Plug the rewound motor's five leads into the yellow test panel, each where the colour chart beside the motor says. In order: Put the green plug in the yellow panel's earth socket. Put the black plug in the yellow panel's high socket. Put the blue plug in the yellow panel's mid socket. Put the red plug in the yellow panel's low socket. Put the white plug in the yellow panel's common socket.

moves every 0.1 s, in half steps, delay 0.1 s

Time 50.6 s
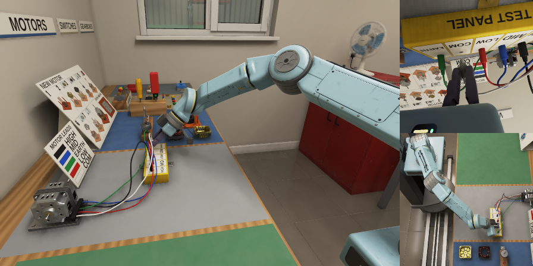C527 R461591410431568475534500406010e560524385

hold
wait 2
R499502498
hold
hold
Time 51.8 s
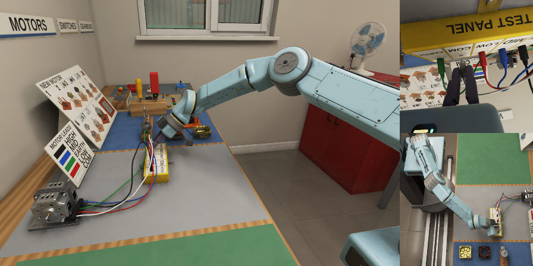C527 R461592409431568475535500406010e560525385

R500512500
R500512500
R500510500
hold
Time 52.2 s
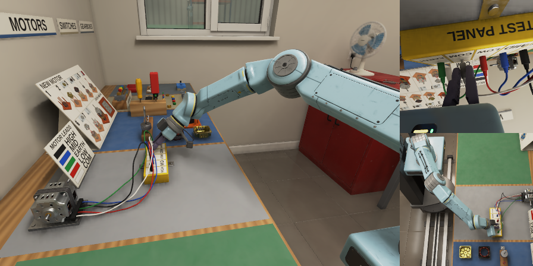C527 R461594409431568475534500406010e560526385

hold
R502512499
R502516499
R502520499
R500522500
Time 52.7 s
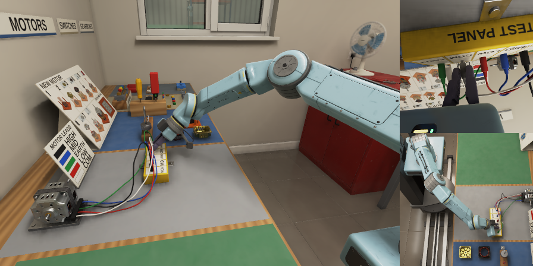C527 R461595409430567475534500406010e560527386

R500526500
R502528499
R502514499
R502498499
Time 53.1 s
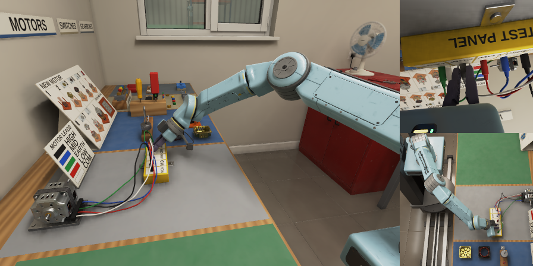C527 R461596409430567475534500406010e560528386

R500496500
hold
hold
hold
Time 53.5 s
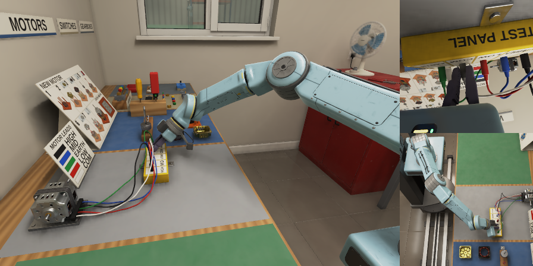C527 R461596409431568475534500406010e560527385

R502496499500500500510
R502496499500500500507
hold
hold
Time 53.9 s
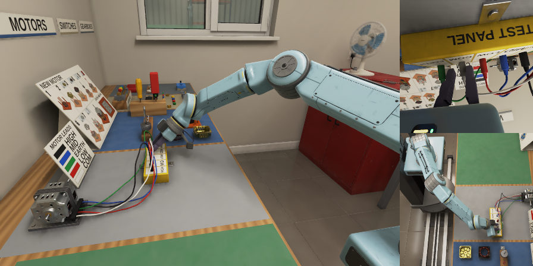C527 R461595409431568475534500406018e560527385

hold
hold
R511494501500500497500
R524484505502500493500
R539468511504500489500
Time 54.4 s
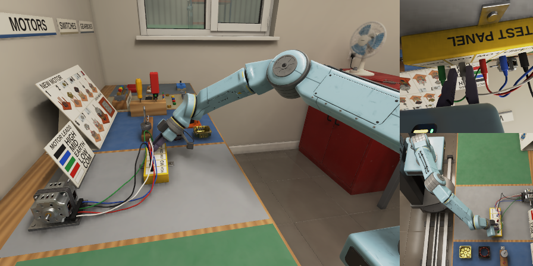C527 R462595409432569475535499406018e560526385

R549460518506500485540
R558450523507500482540
R561442524505498484540
R560434522505498484540
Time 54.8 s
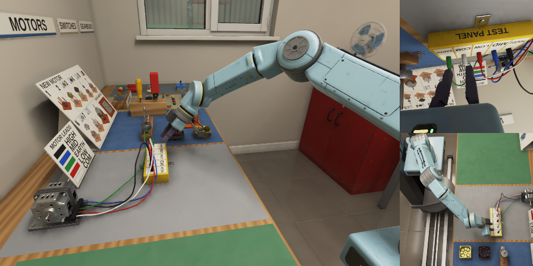C527 R472587413439576478534500406032e565514384

R555432519507500482500
R543434517507500482500
R533442513505500484500
R522460509505500486500
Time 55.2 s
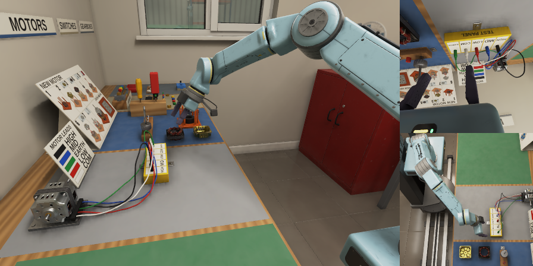C527 R484572417450584481535500406072e569500379

R514470505504500492500
R505486504502500496500
R501496502
hold
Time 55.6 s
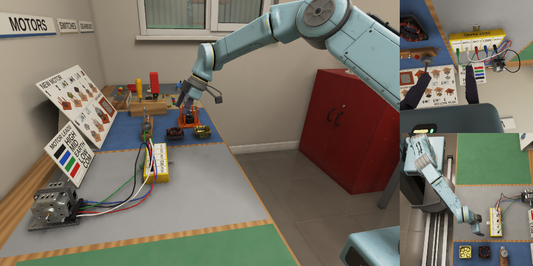C527 R488565418455588484534500406072e569496376

hold
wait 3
R498500501
hold
hold
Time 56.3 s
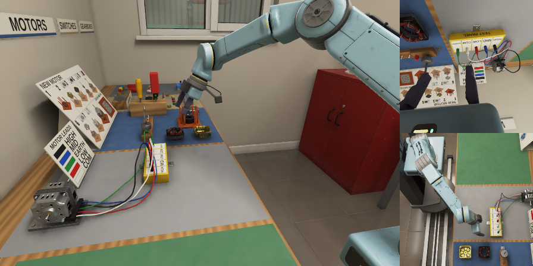C527 R487565419456588484534500406072e568496376

hold
hold
hold
hold
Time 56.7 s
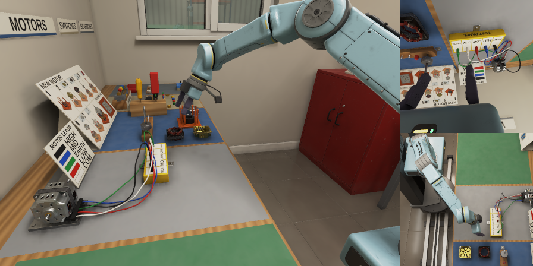C527 R487565419456588484534500406072e568496376

hold
hold
hold
hold
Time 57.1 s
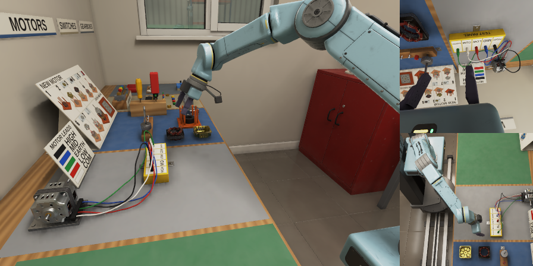C527 R487565419456588484534500406072e568496376

done
